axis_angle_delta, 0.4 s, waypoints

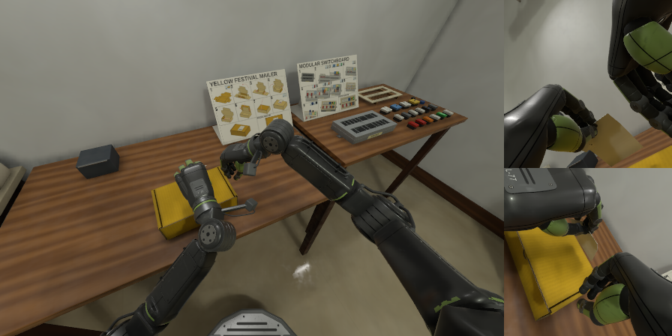R 503 59 152, 8 9 -99, 42 90 11, 6, tips 15 37 124, 21 58 126, 4 57 125, -13 58 122, -28 60 110. L 485 168 191, 76 42 -50, -44 -23 -87, 0, tips 16 -45 123, 21 -54 125, 5 -53 125, -12 -46 119, -27 -50 109. Base. Head 0 45. Camera 104 -1 586, 71 0 -71, 0 -100 0

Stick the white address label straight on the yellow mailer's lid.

right position: 1.9 1.6 -0.2; rotation: -0.11 0.10 0.99 17.0; gripper: 0.6; thumb: 0.0 0.0 0.0; index: 0.0 0.0 0.0; middle: 0.0 0.0 0.0; ring: 0.0 0.0 0.0; little: 0.0 0.0 0.0
left position: 0.0 0.1 -0.1; rotation: -0.43 0.76 -0.48 0.1; thumb: 0.3 -3.3 -1.9; index: -0.3 2.5 -1.4; middle: 0.0 1.6 -1.0; ring: 0.1 0.1 0.0; little: 0.0 -0.1 0.0
base: 0.0 0.0 0.0
